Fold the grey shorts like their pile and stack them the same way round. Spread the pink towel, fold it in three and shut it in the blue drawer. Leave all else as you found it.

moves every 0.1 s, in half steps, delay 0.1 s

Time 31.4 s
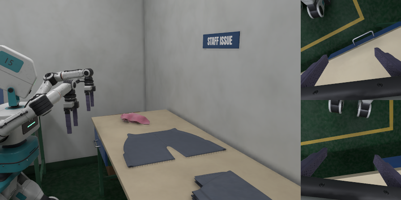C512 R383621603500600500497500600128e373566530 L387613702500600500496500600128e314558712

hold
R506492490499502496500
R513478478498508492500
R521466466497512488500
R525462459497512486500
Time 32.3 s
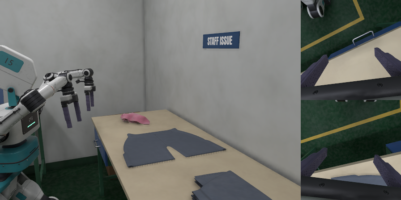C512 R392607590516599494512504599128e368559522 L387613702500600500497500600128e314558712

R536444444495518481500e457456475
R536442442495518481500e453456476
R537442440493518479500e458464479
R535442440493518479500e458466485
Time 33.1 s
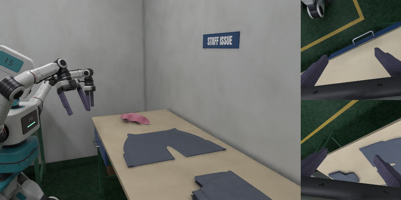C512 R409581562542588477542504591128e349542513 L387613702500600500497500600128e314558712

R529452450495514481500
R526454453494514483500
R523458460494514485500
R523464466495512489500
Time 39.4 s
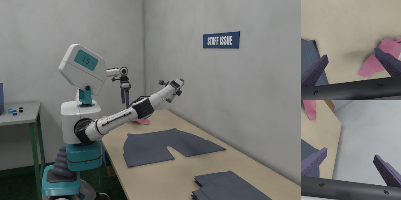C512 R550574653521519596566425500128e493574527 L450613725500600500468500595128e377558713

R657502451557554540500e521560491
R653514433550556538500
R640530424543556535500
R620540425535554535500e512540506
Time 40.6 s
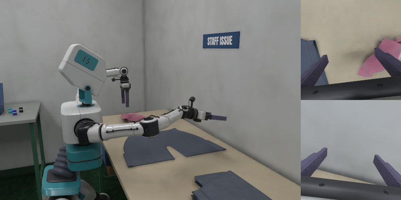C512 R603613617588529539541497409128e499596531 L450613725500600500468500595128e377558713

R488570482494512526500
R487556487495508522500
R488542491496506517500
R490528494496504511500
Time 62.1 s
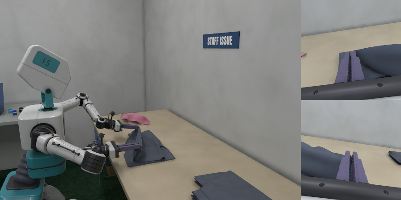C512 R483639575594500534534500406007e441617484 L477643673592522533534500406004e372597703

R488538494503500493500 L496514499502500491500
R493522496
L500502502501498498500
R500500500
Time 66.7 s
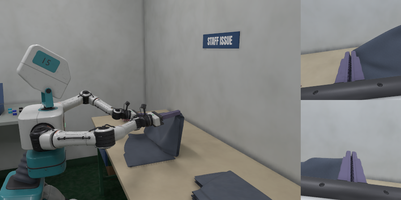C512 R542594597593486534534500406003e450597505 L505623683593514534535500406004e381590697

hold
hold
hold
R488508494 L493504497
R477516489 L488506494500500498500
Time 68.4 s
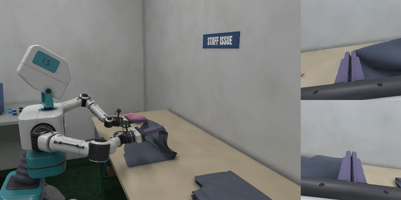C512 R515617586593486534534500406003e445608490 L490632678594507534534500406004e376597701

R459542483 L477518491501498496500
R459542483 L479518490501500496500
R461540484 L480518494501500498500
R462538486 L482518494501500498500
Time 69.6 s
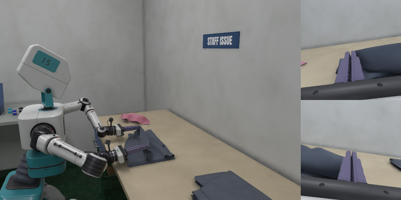C512 R493639577593486534534500406003e441620485 L480642674594500534534500406004e375605702

hold
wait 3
R493502496 L498500499
R484502492 L496500499
R479504490 L494500499
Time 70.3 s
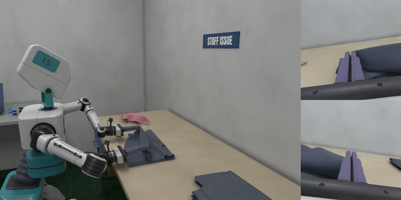C512 R491639577593486534534500406003e441620485 L479642674594500534534500406004e375605702

R477504491 L492500500
R475504489 L489502498
R473504488 L489502498
R473504488e496504493 L492502500
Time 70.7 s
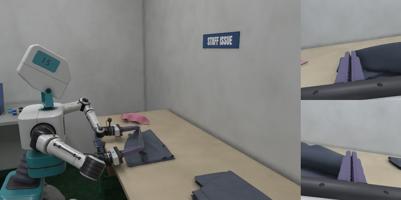C512 R486640575593486534535500406003e439622483 L477642673594500534534500406004e374606703

R474504487e498502499 L492500500
R479504490 L492500500
R484502492 L494500501
R490502494
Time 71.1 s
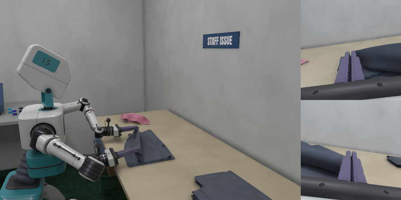C512 R481640572593486534535500406003e439623482 L475642673594500534534500406004e373606703

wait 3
R502500500500500500540 L501500504500498500540
R502500500500500500540 L501500504500498500540
R500500498500500500540 L500500502500498500540
R500500498500500500540 L500500502500500500539
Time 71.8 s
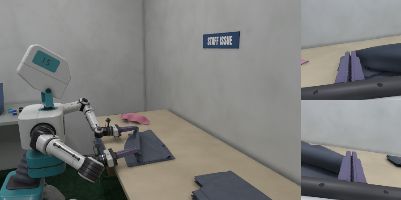C512 R481641572593486534535500406005e439623482 L475643673594500534534500406022e373606703

R500500500500500500535
hold
hold
hold
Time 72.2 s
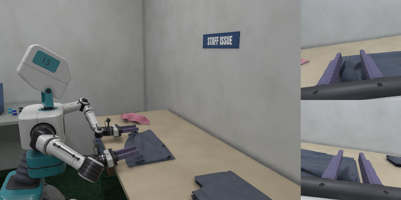C512 R480641572593486534535500406051e438623482 L475643673594500534534500406051e373606703

hold
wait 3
R500494500 L496496501
R500486500 L492484502499500504500
R501478498 L488474503497500507500
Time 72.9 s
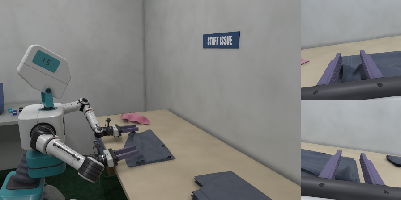C512 R481640572593486534535500406051e439622482 L475642673594501534534500406051e372605704

R501472496 L488468501496500509500
R501470496 L486466503496500509500e478464509
R501468496 L484462504496500509500e474462510
R501468496 L482462504496500511500
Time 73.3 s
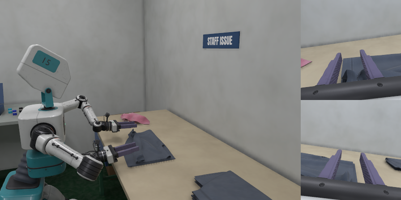C512 R481634571593486534535500406051e438620480 L472636674594507534534500406051e368600705

R501468496 L484464504496500509500
R501470498 L486468503498500509500
R501476498 L488472503497500507500
R501482498 L492480502499500504500
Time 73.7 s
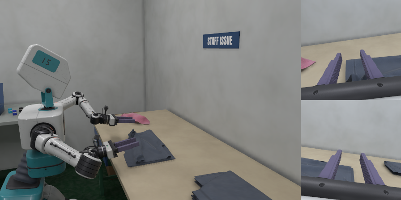C512 R481627571593486534535500406051e437616477 L468627674593516533534500406051e360592708

hold
hold
hold
hold
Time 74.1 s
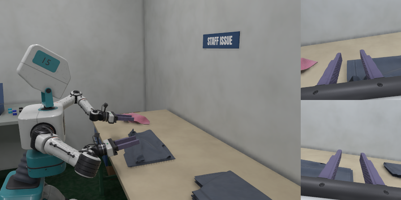C512 R481625570593486534535500406051e437615477 L468625675593517533534500406051e360592708

B504500502
B515500508
B530500516
B543501523
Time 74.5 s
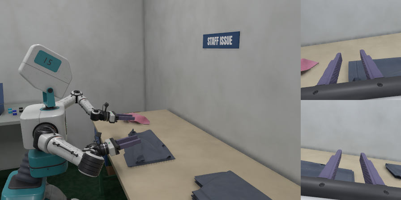C512 R485625574592486536536500407051e440615479 L470625678592517535536500407051e361592709

B552502528
R500500502 L500502502 B555502530
R500500502 B553501529
B546501525
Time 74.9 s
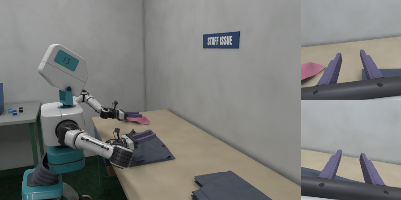C512 R506625595589486544544500410051e468615495 L482625697589517543544500410051e370592718

B536501519
R498498499 B522500512
hold
R497498497 L497496497
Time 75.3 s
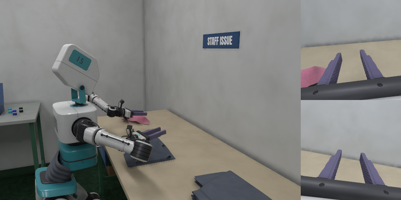C512 R518625608586486548549500413051e489615509 L489626709586517547548500412051e377592725

hold
hold
hold
hold
R507504503497500505540 L505506497497500505540
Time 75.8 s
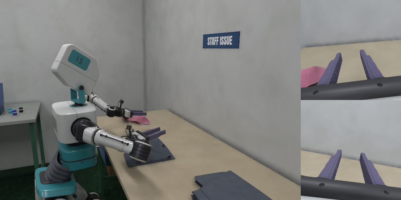C512 R517625607586486548549500413051e488615508 L488625708586517547548500412051e376592725

R513510503496502509540 L511512493496502509540
R517512502494502512540 L515514492494502512540
R517512504494502512540 L515516492494502512540
R517514504493502514540 L514516489494502512540
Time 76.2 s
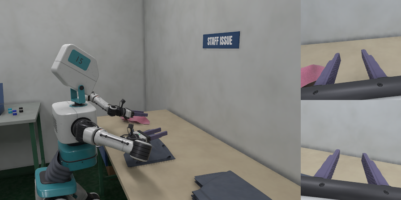C512 R521627608588494548548500412082e489613508 L491628707585525546547500412080e379590724

R517516504493502514537 L514518489493502514538
R517516504493502514500 L513518487492504516500
R517518504492502516500 L513518487492504516500
R517516502492504516500 L511518485492502516500
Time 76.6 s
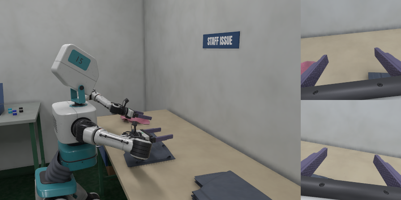C512 R524631609589506546546501411128e489611508 L494632704583536542545501411128e383587722

R516516500492504518500 L510518483492502516500
R515516501492502518500 L510518481492504518500
R513514501490502519500 L510516479492504518500
R512514499490504519500 L509516477490502519500
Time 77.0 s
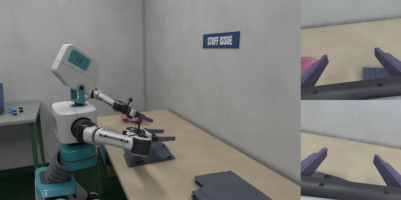C512 R528634609588521543544501410128e490608509 L496636700578550538543501410128e387584720

R512514499490504519500 L509518477490502519500
R510512498490502519500 L507516476490504519500
R507510496490502521500 L504512474490504519500
R505506495490504521500 L504510472490504521500
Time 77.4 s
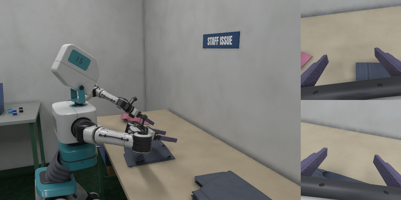C512 R530637609585535539542500409128e490605510 L498639696572562533541500409128e391581718

R503504495490504521500 L501510471490504521500e523478482
R499506494489504523500 L499508471492502520500
R492508494489502525500 L499506471492502520500
R488508494490502527500e501472506 L499504469490502521500
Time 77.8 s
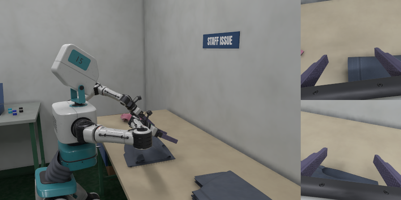C512 R531638608577554533539500408128e491600511 L498641689560576526539501408128e398577713

R485508495488502527500 L497504470492502518500
R482506492488502527500 L498502472492502518500
R481504490490502527500 L497504470492502520500
R479504490490502527500 L495504468492502520500
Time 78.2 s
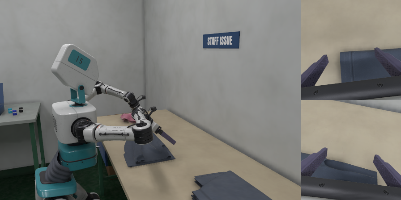C512 R527640606566570527538500407128e491595513 L498642683550584520538500407128e402575710

R477504491490502527500 L495504470492502518500
R477504489489502525500 L494504473492502518500
R477504489489502525500 L494506473492502518500
R475506489489502525500 L494508475494502518500
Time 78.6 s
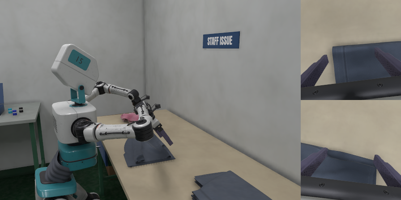C512 R522641604549585519536500407128e492592516 L496643675535593514536500407128e410575705

R475508491491500525500 L495508477494500518500
R477512491491500523500 L495510477493500516500
R479514489490502521500 L493512477493502516500
R477516489491502523500 L489514480493502516500
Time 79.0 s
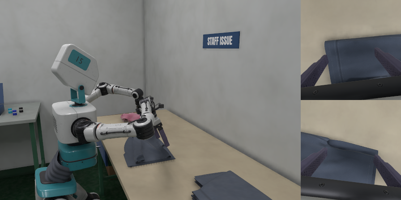C512 R517642602535593514536500407128e492592518 L495645670524597509535500406128e414576702

R473520488491502525500 L485514479494500518500e519506483
R464522486489500525500 L481514480492500518500e519504483
R458522485490500527500 L481514482492500518500
R459520485490500527500 L482514486494500518500
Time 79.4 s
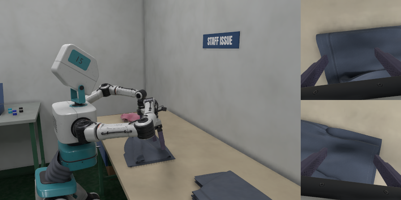C512 R511647599517598506535500406128e493593521 L492648666511599504535500406128e418578698

R464516486491500525500 L485512487495500515500
R477518491493500514500 L489514490
R491520496497500505500 L495518497
R498522499e499502496 L498522500
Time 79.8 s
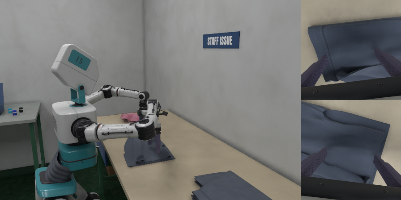C512 R503651596500600500535500406128e494595523 L489651663500600500534500406128e421580696

R498526499 L498524500
R498524500 L498522499
R498520499 L498520499
R486512495 L488512494
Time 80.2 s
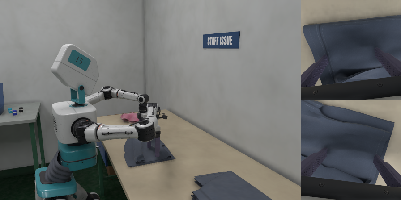C512 R503657596500600500535500406128e494597522 L488656663500600500535500406128e421583697

R475504489 L477504491e490490509
R468500487 L471500490
R466500487 L469500491
R467502489 L469500489
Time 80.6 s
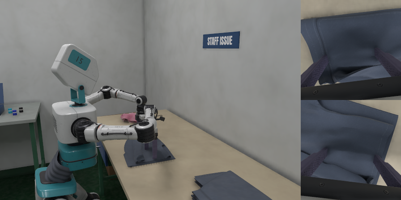C512 R498658594500600500535500406128e493597520 L484658661500600500535500406128e419582699

R466502487 L468500487
R464502486 L468502487
R462500486 L466502487
R462500486 L466500487
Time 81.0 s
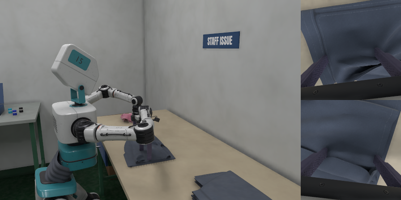C512 R489658591500600500535500406128e492597516 L476658658501600500535500406128e415581703

R462500486499500504500 L466500487499500502500e487490507
R461500484497500507500 L466502487
R464500486496500507500 L467502489499500504500
R478500493497500507500 L478500493
